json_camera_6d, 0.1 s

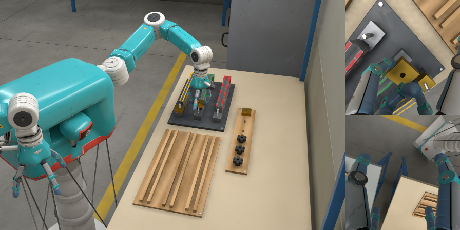R -351 168 1046, 0 83 56, 64 -43 64, 126, tips 0 -73 123, 72 0 123, 0 72 123, -72 0 123. L 115 -58 1709, -2 86 50, -25 49 -84, 72, tips 0 102 102, 25 0 127, 0 17 79, -25 0 128. Base. Camera 1871, 0 -83 -56
{"right": {"position": [-0.351, 0.168, 1.046], "rotation": [-0.767, -0.359, 0.532, 0.642, -0.430, 0.635], "gripper": 0.126, "thumb": [0.000, -0.073, 0.123], "index": [0.072, 0.000, 0.123], "middle": [0.000, 0.072, 0.123], "ring": [-0.072, 0.000, 0.123]}, "left": {"position": [0.115, -0.058, 1.709], "rotation": [0.969, 0.138, -0.204, -0.246, 0.486, -0.839], "gripper": 0.072, "thumb": [0.000, 0.102, 0.102], "index": [0.025, 0.000, 0.127], "middle": [0.000, 0.017, 0.079], "ring": [-0.025, 0.000, 0.128]}, "base": [0.000, 0.000, 0.000]}

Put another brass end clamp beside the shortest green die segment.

{"right": {"position": [-0.351, 0.168, 1.045], "rotation": [-0.767, -0.359, 0.532, 0.642, -0.430, 0.635], "gripper": 0.126, "thumb": [0.000, -0.073, 0.123], "index": [0.072, 0.000, 0.123], "middle": [0.000, 0.072, 0.123], "ring": [-0.072, 0.000, 0.123]}, "left": {"position": [0.115, -0.057, 1.708], "rotation": [0.969, 0.138, -0.204, -0.246, 0.486, -0.839], "gripper": 0.072, "thumb": [0.000, 0.103, 0.102], "index": [0.012, 0.000, 0.123], "middle": [0.000, 0.017, 0.079], "ring": [-0.013, 0.000, 0.124]}, "base": [0.000, 0.000, 0.000]}
